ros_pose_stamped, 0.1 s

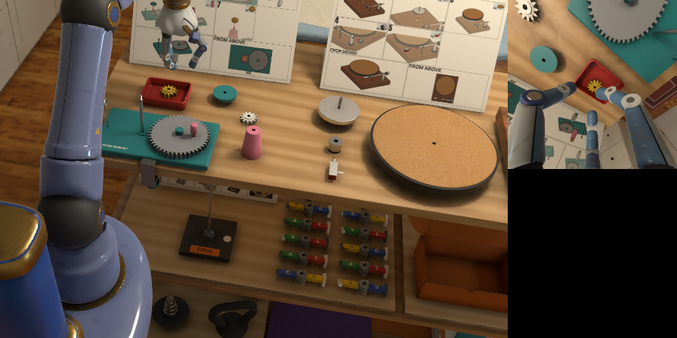R 569 -57 118, -1 1 -100, -14 99 1, 41, tips 0 -36 147, 13 7 147, -31 18 147. Base. Camera -631 -345 966, 72 5 -69, 14 -99 8
pose: {position: {x: 0.5691, y: -0.0568, z: 0.1179}, orientation: {x: 0.069, y: -0.998, z: -0.003, w: 0.004}}
gripper: {position: 0.0412}
thumb: {thumb_x: 0.0000, thumb_y: -0.0356, thumb_z: 0.1468}
index: {index_x: 0.0127, index_y: 0.0071, index_z: 0.1467}
middle: {middle_x: -0.0310, middle_y: 0.0177, middle_z: 0.1470}
base: {forward: 0.0000, left: 0.0000, turn_left: 0.000}

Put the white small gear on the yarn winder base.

pose: {position: {x: 0.5641, y: -0.0815, z: 0.1272}, orientation: {x: -0.005, y: -1.000, z: -0.004, w: 0.003}}
gripper: {position: 0.0413}
thumb: {thumb_x: 0.0000, thumb_y: -0.0355, thumb_z: 0.1468}
index: {index_x: 0.0131, index_y: 0.0074, index_z: 0.1468}
middle: {middle_x: -0.0311, middle_y: 0.0179, middle_z: 0.1470}
